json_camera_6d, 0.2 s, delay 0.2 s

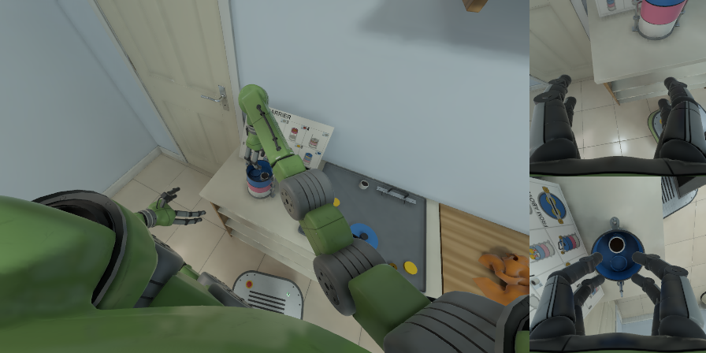R -15 -65 708, 6 62 79, -65 62 -44, 41, tips 19 -28 147, 18 28 147, -18 29 147, -18 -29 146. L -302 110 692, 39 -13 91, 77 58 -24, 126, tips 18 74 147, 18 -74 147, -18 -74 147, -18 74 147. Base. Camera 768, 0 -56 -83
{"right": {"position": [-0.015, -0.065, 0.708], "rotation": [0.755, 0.487, -0.439, -0.653, 0.620, -0.435], "gripper": 0.041, "thumb": [0.019, -0.028, 0.147], "index": [0.018, 0.028, 0.147], "middle": [-0.018, 0.029, 0.147], "ring": [-0.018, -0.029, 0.146]}, "left": {"position": [-0.302, 0.110, 0.692], "rotation": [0.501, -0.802, -0.325, 0.775, 0.583, -0.244], "gripper": 0.126, "thumb": [0.018, 0.074, 0.147], "index": [0.018, -0.074, 0.147], "middle": [-0.018, -0.074, 0.147], "ring": [-0.018, 0.074, 0.147]}, "base": [0.000, 0.000, 0.000]}

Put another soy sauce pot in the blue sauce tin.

{"right": {"position": [0.011, -0.073, 0.695], "rotation": [0.595, 0.613, -0.519, -0.801, 0.501, -0.327], "gripper": 0.051, "thumb": [0.018, -0.033, 0.146], "index": [0.018, 0.033, 0.147], "middle": [-0.018, 0.033, 0.146], "ring": [-0.018, -0.033, 0.146]}, "left": {"position": [-0.302, 0.110, 0.692], "rotation": [0.502, -0.801, -0.326, 0.775, 0.584, -0.243], "gripper": 0.126, "thumb": [0.018, 0.074, 0.147], "index": [0.018, -0.074, 0.147], "middle": [-0.018, -0.074, 0.147], "ring": [-0.018, 0.074, 0.147]}, "base": [0.000, 0.000, 0.000]}
